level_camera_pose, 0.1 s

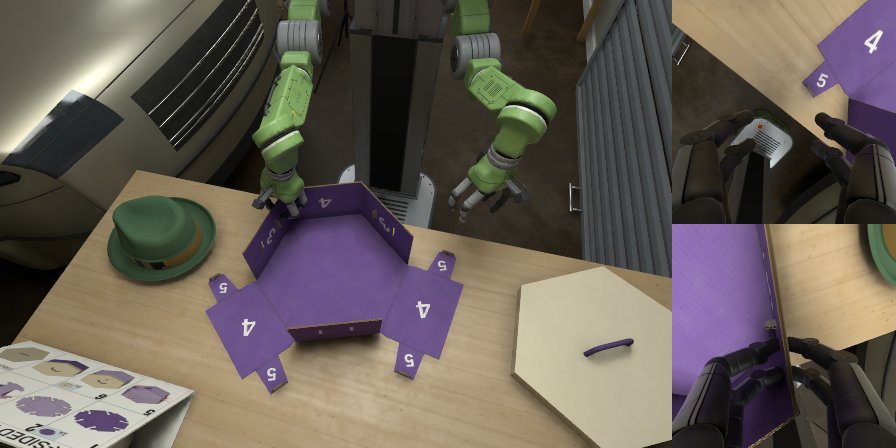R -173 780 566, -13 99 8, -84 -15 52, 1, tips 18 -10 141, 18 7 142, -18 10 140, -18 -8 140. L 265 747 525, -13 99 -5, -91 -14 -40, 68, tips 18 42 147, 18 -42 147, -18 -42 147, -18 42 146. Base. Camera 868, -5 83 55, 100 6 0
R457695392487599508416485552001t500500500i500500500m500500500r500500500 L566687381487599495409486460068t500500500i500500500m500500500r500500500 B500500500

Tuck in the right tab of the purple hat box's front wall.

R451695387485599506409484537000t500509496i500489495m500467473r500531475
